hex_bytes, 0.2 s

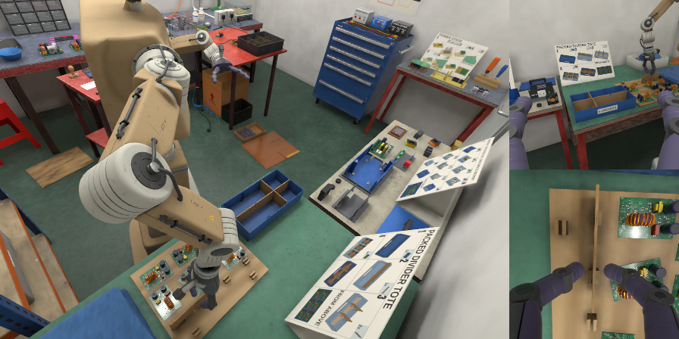R -66 732 223, -15 98 -15, -71 0 70, 20, tips 0 -19 146, 0 18 147. L -42 487 1012, 43 7 -90, -90 1 -44, 126, tips 0 75 146, 0 -74 147. Base. Camera 812, 8 71 70, 99 -12 0

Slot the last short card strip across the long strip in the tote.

7DE7FD88F800800800D868008008008008008007FF7FC804800800800000800800800800800800800800800
